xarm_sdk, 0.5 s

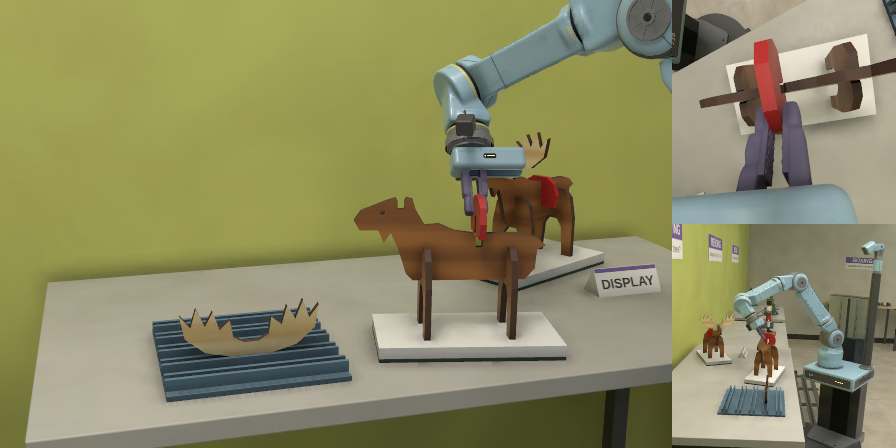R 534 -131 199, -22 54 -81, 92 39 1, 8. Base. Camera 254 1091 478, 36 -90 -24, -93 -37 0
arm.set_servo_cartesian([534.5, -130.6, 198.7, 179.4, -35.6, 113.6])
arm.set_gripper_position(92)
base.move(0.0, 0.0, 0.0)

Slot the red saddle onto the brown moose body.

arm.set_servo_cartesian([533.8, -129.7, 165.3, 179.4, -35.5, 113.6])
arm.set_gripper_position(0)
base.move(-0.2, -0.1, 0.0)
